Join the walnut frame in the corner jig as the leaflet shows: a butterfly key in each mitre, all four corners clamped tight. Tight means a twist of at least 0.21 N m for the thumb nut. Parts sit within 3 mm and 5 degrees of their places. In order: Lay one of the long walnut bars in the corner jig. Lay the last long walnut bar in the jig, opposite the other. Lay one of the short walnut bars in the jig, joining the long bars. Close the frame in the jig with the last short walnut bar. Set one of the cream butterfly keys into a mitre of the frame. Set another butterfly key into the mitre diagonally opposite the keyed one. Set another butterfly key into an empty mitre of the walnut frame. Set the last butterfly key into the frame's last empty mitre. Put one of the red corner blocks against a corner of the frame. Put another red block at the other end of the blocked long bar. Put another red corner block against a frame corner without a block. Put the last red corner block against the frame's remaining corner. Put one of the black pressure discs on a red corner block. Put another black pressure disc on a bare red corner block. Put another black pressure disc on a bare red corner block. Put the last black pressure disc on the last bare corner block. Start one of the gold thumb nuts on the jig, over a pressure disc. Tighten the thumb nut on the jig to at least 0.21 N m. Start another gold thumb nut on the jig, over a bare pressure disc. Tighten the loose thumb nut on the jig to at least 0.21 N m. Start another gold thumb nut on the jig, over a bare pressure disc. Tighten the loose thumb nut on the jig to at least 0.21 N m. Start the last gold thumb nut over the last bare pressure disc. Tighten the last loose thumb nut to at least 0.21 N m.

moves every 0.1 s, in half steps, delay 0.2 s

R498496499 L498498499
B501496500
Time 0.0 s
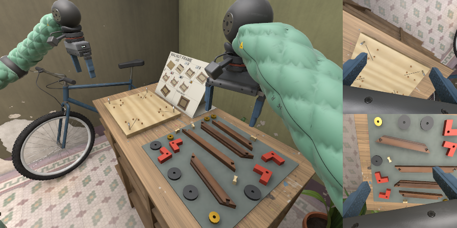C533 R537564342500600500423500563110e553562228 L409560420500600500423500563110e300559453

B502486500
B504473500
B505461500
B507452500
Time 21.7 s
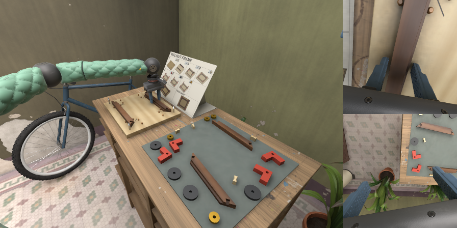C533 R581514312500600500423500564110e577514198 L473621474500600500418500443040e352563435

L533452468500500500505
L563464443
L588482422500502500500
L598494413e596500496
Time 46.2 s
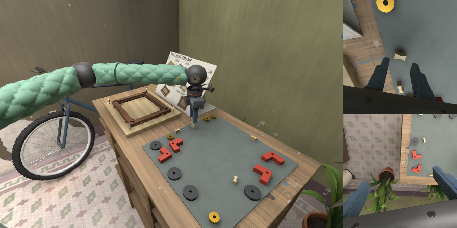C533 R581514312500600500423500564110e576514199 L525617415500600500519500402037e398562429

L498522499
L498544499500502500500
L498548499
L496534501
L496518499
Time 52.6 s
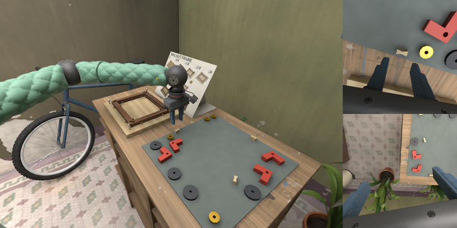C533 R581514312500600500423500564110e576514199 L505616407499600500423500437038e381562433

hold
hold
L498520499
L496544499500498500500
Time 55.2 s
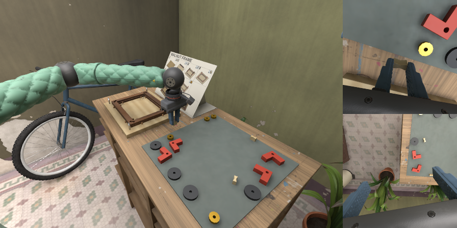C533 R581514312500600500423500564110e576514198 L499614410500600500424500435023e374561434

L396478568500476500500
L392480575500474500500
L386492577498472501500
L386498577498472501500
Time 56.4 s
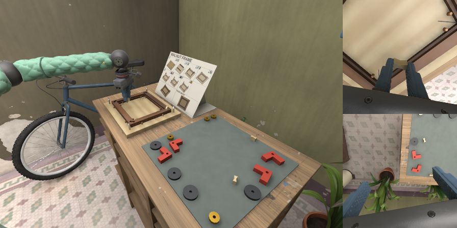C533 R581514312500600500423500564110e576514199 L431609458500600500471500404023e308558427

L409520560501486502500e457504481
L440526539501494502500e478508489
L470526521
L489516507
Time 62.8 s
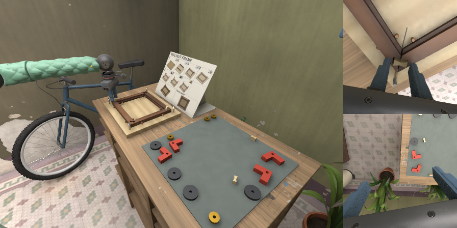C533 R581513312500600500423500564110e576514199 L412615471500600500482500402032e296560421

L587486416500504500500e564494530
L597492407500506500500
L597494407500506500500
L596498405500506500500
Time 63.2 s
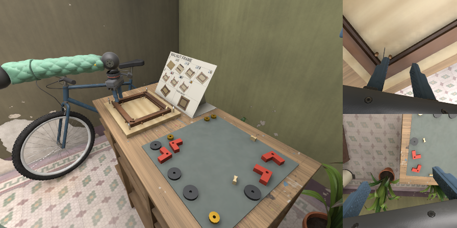C533 R581514312500600500423500564110e576514199 L428612456500600500480500402038e307559426

L600498402500508500500
L599498406500508500500e599504529
Re501496510 L599498406499508498500e609500526
L597496407499508498500e610502522
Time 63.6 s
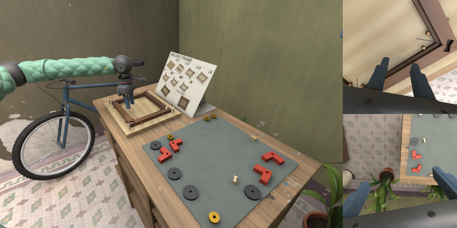C533 R581514312500600500423500564110e576514199 L449612436500600500475500403038e325560432

L595498408500506500500e615504518
L598496405500506500500
L598498405500508500500
L597496407499508498500
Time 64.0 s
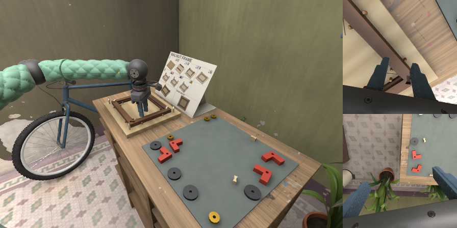C533 R581514312500600500423500564110e576514198 L470612417500600501470501405038e348559435

L595496408499508498500
L595498408499508498500e632506489
L595498408499506498500e632502482
L595498409499506498500e629500477
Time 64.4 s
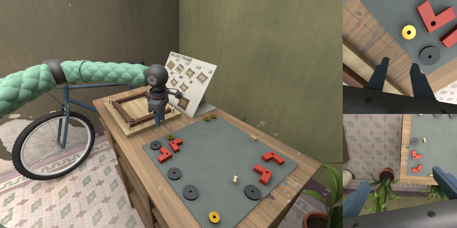C533 R581514312500600500423500564110e576514198 L491611396500600501464501407038e374560434

L595498408500508500500e629504471
L597496407500508500500
L595494408499508498500
L596496405499508498500
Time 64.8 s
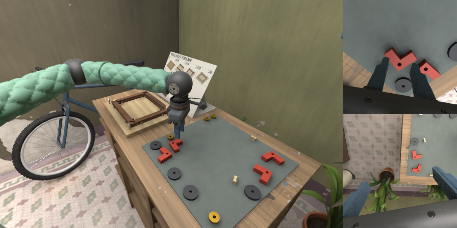C533 R581514312500600500423500564110e576514199 L512612377499600501459500409038e400559428

L595498408499506498500
L597500407499506498500
L595502409499506498500
L587508416
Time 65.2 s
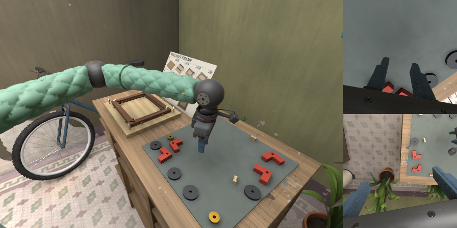C533 R581514312500600500423500564110e576514199 L532612357500600500455500411038e425560417

L573514426
L545520454
L524520475499502498500
L507510494
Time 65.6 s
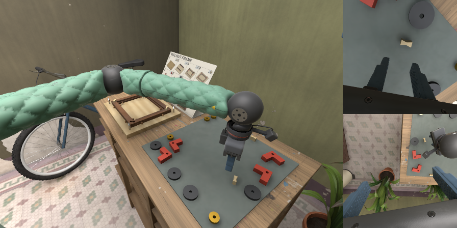C533 R581514312500600500423500564110e576514199 L550614340500600500453500412038e443561405

L499502498
hold
hold
hold
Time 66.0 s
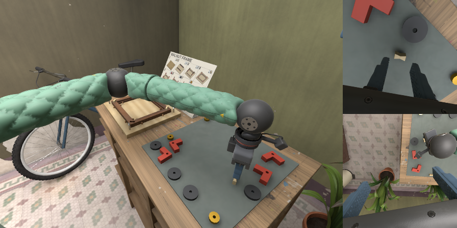C533 R581514312500600500423500564110e576514199 L552617338500600500452500412038e444562404

hold
L496496501
L494496502
hold
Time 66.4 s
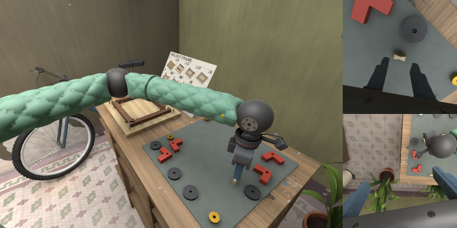C533 R581514312500600500423500564110e576514199 L552617338500600500452500412038e444562404

hold
hold
L498520499
L498542499
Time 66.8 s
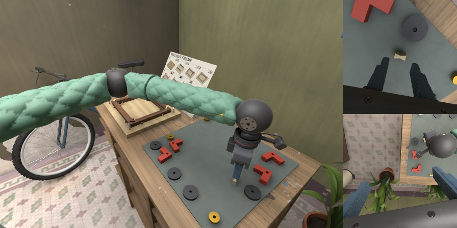C533 R581514312500600500423500564110e576514199 L552617338500600500452500412038e443562404

L498548499
L498532501
L496518499
hold
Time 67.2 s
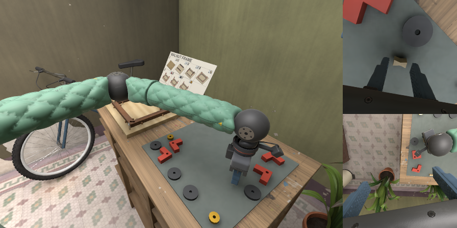C533 R581514312500600500423500564110e576514199 L552626338500600500452500412038e443567404

hold
L498494501500500500462
L498496501
hold
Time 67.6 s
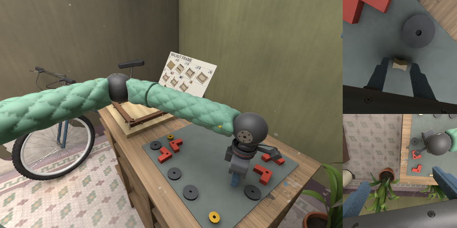C533 R581514312500600500423500564110e576514199 L552627338500600500452500412038e443568404

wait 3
L498498499
hold
hold
L496480501
L492460502
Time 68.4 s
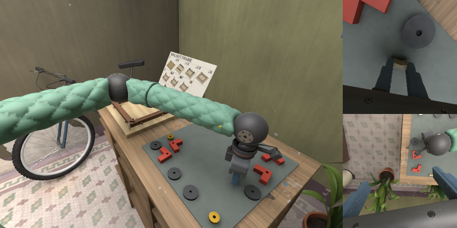C533 R581514312500600500423500564110e576514199 L552627338500600500452500412023e444568404

L482442511
L467434522500502500500
L448438537500508500500
L433452550500518500500
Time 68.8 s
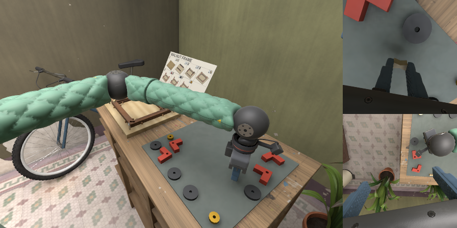C533 R581514312500600500423500564110e576514199 L550619340500600500452500412023e440562407

L414464565501528502500
L400472573501536502500
L393484579500542500500
L388492583500544500500
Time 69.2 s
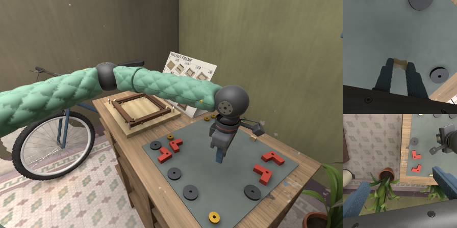C533 R581514312500600500423500564110e576514199 L535609351500600500439500421023e423558418

L387498581501544502500
L390498582501542502500e385502540
L387498585499544502500
L388498583498544501500
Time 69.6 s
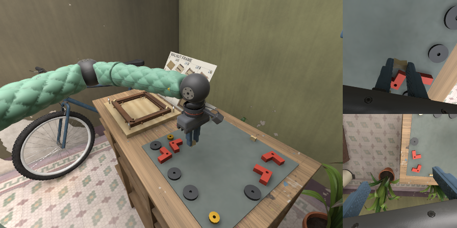C533 R581514312500600500423500564110e576514199 L512608369501600501417501444023e397558430

L386500583500544500500
L387496585501544502500
L388498583501544502500e376500509
L386500583500544500500e371500500
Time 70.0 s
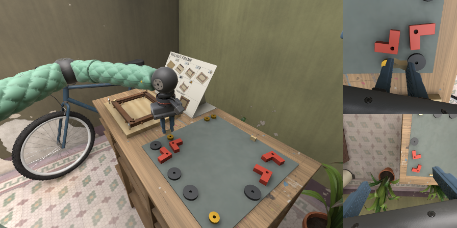C533 R581514312500600500423500564110e576513198 L489608387501600500404501473023e368559435

L388500583500542500500
L390502582501540502500
L398514576501532502500
L414518563500520500500
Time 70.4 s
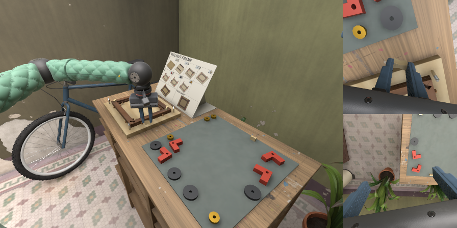C533 R581513312500600500423500564110e576514198 L465608405501600500400501505023e339559434

L439526544500510500500e442512487
L465528524e473508493
L486516510
hold
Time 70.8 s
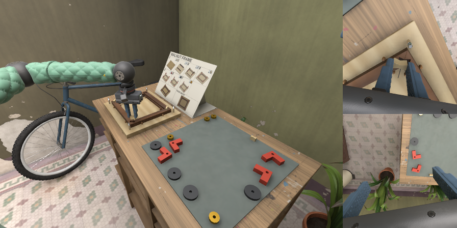C533 R581513312500600500423500564110e576514198 L450613417500600499402501518023e324561431

L499498498
hold
hold
hold
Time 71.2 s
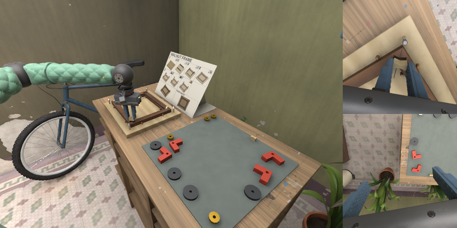C533 R581514312500600500423500564110e576514198 L449615418500600500402500518023e323561431

hold
L499498498
hold
hold
hold
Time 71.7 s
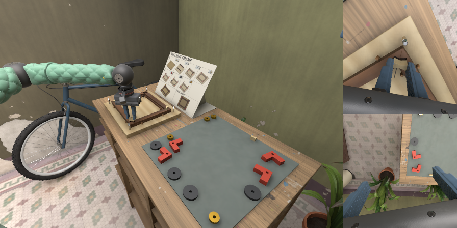C533 R581514312500600500423500564110e576514198 L449615418500600500402500518023e323561431

L498498499
L498502499
L499506498
L499508498
L498508499
L498508501
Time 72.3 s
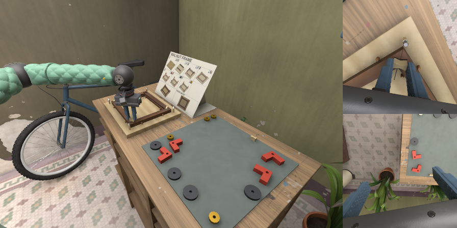C533 R581514312500600500423500564110e576514198 L449617418500600500402500518023e324562431

L498510499
L498508499
L498504501
hold
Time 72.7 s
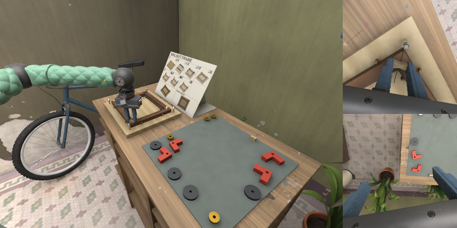C533 R581514312500600500423500564110e576514198 L449619417500600500402500518023e323563431

hold
hold
L498500499500500500515
L498500499500500500509
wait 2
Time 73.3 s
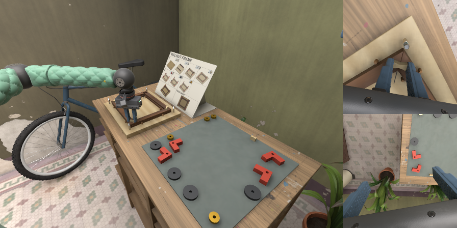C533 R581514312500600500423500564110e576514198 L449619418500600500402500518026e324563431

L498488499
L499470498
L515462496
L541464491
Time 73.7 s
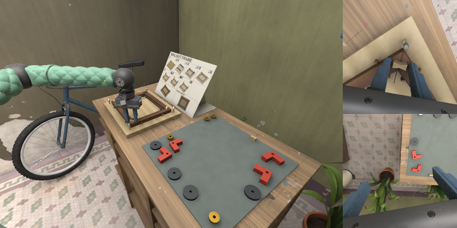C533 R581514312500600500423500564110e576514198 L449617418500600500402500518032e324562431

L577474485500506500506
L609482480500512500500e626492521
L628490475500518500500
L636494473502520499500
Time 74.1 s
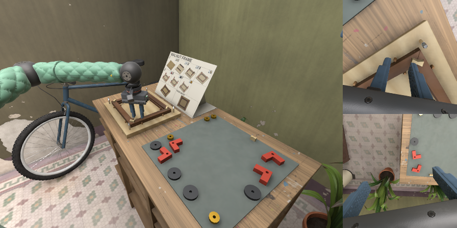C533 R581514312500600500423500564110e576514198 L465612415500600499403500522038e340560434

L633496472501522498500
L631496472499524498500
L632496474499524498500
L636498473501524498500e649500476
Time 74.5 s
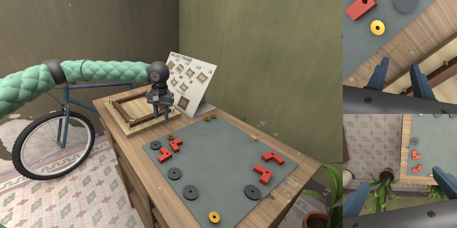C533 R581514312500600500423500564110e576514199 L493611409500600500407500537038e369560435

Re506502513 L636500473502522499500
L634498474501522498500
L632502474499524498500
L634494475501524498500
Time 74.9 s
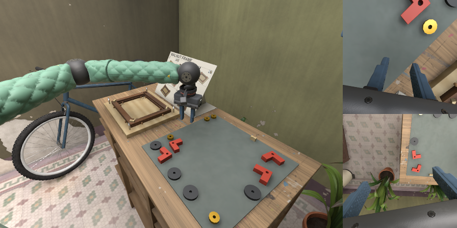C533 R581514312500600500423500564110e577515199 L523612403499600500415500553038e399560429

L636498475501524498500
L632498476501522498500
L636498475501524498500
L634500475501524498500
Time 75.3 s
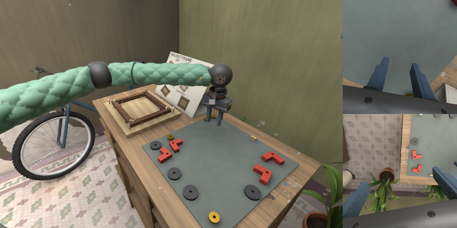C533 R581514312500600500423500564110e576514199 L552611397499600499425500567038e427559416

L630504475501520498500
L620508477501514498500
L593514483501508498500
L559520490
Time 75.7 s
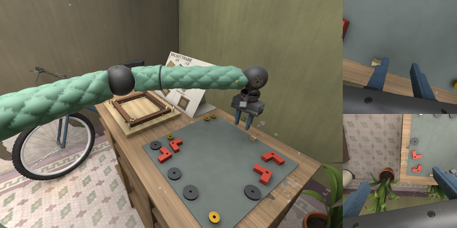C533 R581514312500600500423500564110e576514199 L580613392499600499436500576038e453559396

L527518499
L505508503
hold
hold
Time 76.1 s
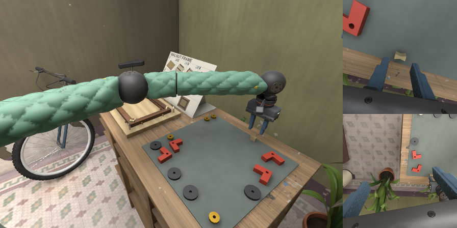C533 R581514312500600500423500564110e576514199 L589617390500600500437500577038e461560387

hold
L498522499
L498544501500502500500
L498548501
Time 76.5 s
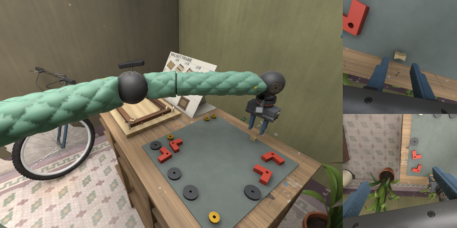C533 R581514312500600500423500564110e576514199 L589618390500600500437500577038e461561387

L498532501
L496516499
hold
hold
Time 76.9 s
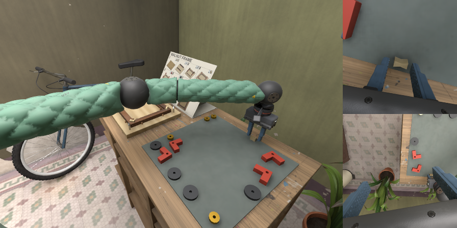C533 R581514312500600500423500564110e576514199 L589627391500600500437500578038e461565386

L495496497500500500462
hold
hold
hold
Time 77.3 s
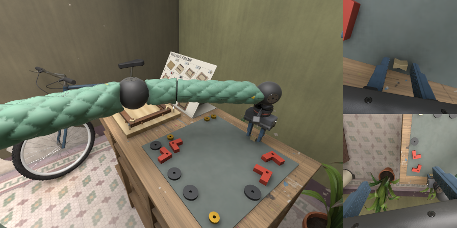C533 R581514312500600500423500564110e576514199 L589627390500600500437500578037e461565386

hold
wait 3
L496478501
L492458502
L482440509
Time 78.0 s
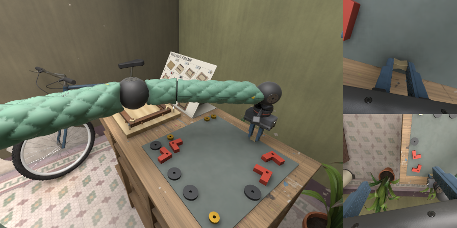C533 R581514312500600500423500564110e576514199 L589627390500600500437500578023e461565386

L468434519
L449438535500496500500
L432450546500494500500
L415464559498490501500
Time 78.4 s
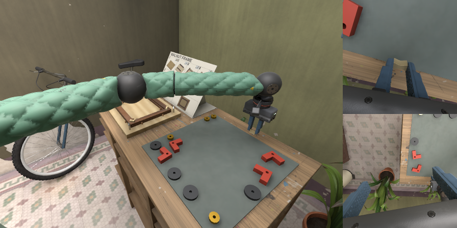C533 R581514312500600500423500564110e576514199 L585615393500600500437500578023e455559393

L401476569498486501500
L390488576498482501500
L383494580500482500500
L384498582498482501500
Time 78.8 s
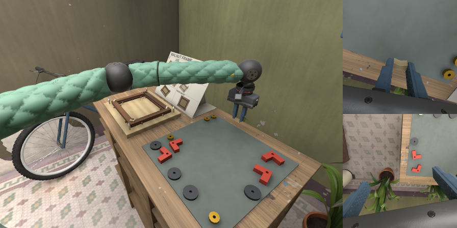C533 R581514312500600500423500564110e576514199 L567609407500600500431500572023e436556410

L386498583499482502500
L387498585499480502500
L388498585500482500500
L388498589500482500500
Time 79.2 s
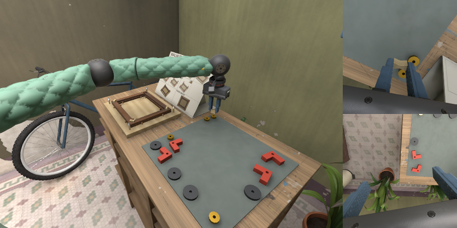C533 R581514312500600500423500564110e576514199 L543608424500600500422500562023e413557423

L391498586500482500500
L388496591500480500500
L393496587500482500500
L391496588501482502500
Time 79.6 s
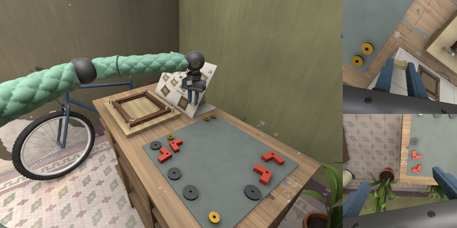C533 R581514312500600500423500564110e576514199 L520609443501600500414501551023e390558431

L393498587501482502500
L391498592500480500500
L394498589500482500500
L392496590500482500500e439500504
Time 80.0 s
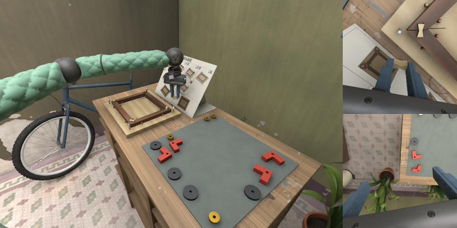C533 R581514312500600500423500564110e576514198 L498608463500600500408500539023e371558435

L390498590500482500500e443496503
L394500589500482500500e450506499
L392504590500484500500e452510499
L400512581500488500500
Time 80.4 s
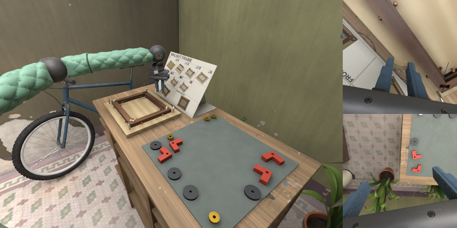C533 R581514312500600500423500564110e576515198 L476609482500600500403500526023e355558436

L412518572500492500500
L441524549
L466526526
L488516508502500501500
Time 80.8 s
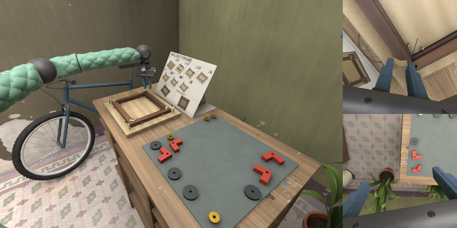C533 R581514312500600500423500564110e576515198 L457612499501600499402501518023e346560435

hold
hold
hold
hold
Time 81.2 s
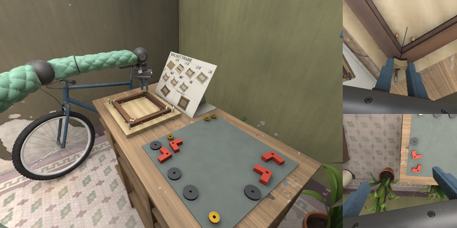C533 R581514312500600500423500564110e576515199 L454615501500600500402500518023e345560435

hold
L498500499
L498502499
L498504499
L499506498
